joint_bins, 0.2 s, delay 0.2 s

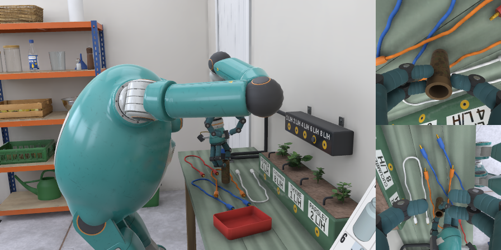R joints 99 58 -49 138 -78 101 108, 320 -105 226, 7 5 -100, -99 9 -7, 24, tips 0 -21 129, 12 20 131, -12 20 131. L joints 80 41 -63 133 -117 97 156, 341 33 76, 15 -12 -98, 59 81 -1, 22, tips 0 22 130, 12 -14 130, -12 -20 131. Torso joints 425. Base. Camera 86 -1211 497, 10 97 -20, 99 -11 -3

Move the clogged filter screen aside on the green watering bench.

129 128 129 128 129 128 128 48 128 128 128 128 128 128 128 128 128 125 153 139 122 139 118 101 14 128 128 128 128 128 128 128 128 128 127 128 128 128
